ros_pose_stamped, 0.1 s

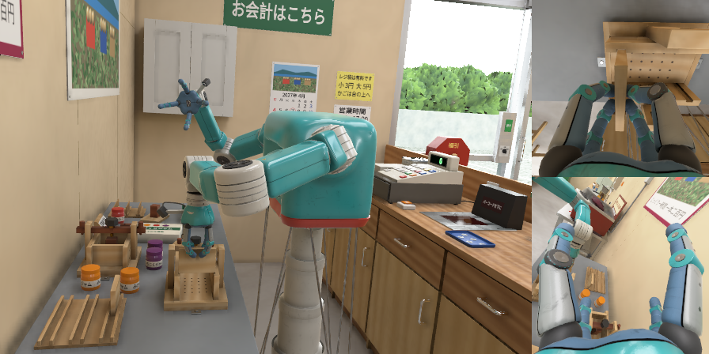R 392 -156 1277, 21 98 -7, 97 -21 -13, 126, tips 0 -73 123, 72 0 123, 0 72 123, -72 0 123. L 347 202 923, -2 2 -100, 72 -70 -3, 14, tips 0 14 121, 13 0 122, 0 -14 122, -14 0 122. Base. Camera 389 1289 1332, -18 -97 -19, -98 17 6
right_pose: {position: {x: 0.3923, y: -0.1556, z: 1.2772}, orientation: {x: -0.597, y: -0.423, z: -0.502, w: 0.462}}
right_gripper: {position: 0.1261}
right_thumb: {thumb_x: 0.0000, thumb_y: -0.0726, thumb_z: 0.1232}
right_index: {index_x: 0.0724, index_y: 0.0000, index_z: 0.1233}
right_middle: {middle_x: 0.0000, middle_y: 0.0724, middle_z: 0.1233}
right_ring: {ring_x: -0.0724, ring_y: 0.0000, ring_z: 0.1233}
left_pose: {position: {x: 0.3466, y: 0.2017, z: 0.9225}, orientation: {x: -0.921, y: -0.389, z: 0.004, w: 0.013}}
left_gripper: {position: 0.0142}
left_thumb: {thumb_x: 0.0000, thumb_y: 0.0137, thumb_z: 0.1214}
left_index: {index_x: 0.0133, index_y: 0.0000, index_z: 0.1221}
left_middle: {middle_x: 0.0000, middle_y: -0.0139, middle_z: 0.1220}
left_ring: {ring_x: -0.0139, ring_y: 0.0000, ring_z: 0.1224}
base: {forward: 0.0000, left: 0.0000, turn_left: 0.000}

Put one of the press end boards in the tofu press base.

right_pose: {position: {x: 0.3922, y: -0.1556, z: 1.2772}, orientation: {x: -0.596, y: -0.424, z: -0.502, w: 0.462}}
left_pose: {position: {x: 0.3462, y: 0.2016, z: 0.9145}, orientation: {x: -0.921, y: -0.389, z: 0.004, w: 0.013}}
left_gripper: {position: 0.0002}
left_thumb: {thumb_x: 0.0000, thumb_y: -0.0055, thumb_z: 0.1084}
left_index: {index_x: -0.0163, index_y: 0.0000, index_z: 0.0994}
left_middle: {middle_x: -0.0010, middle_y: 0.0161, middle_z: 0.1000}
left_ring: {ring_x: 0.0171, ring_y: -0.0010, ring_z: 0.0994}
base: {forward: 0.0000, left: 0.0000, turn_left: -0.001}
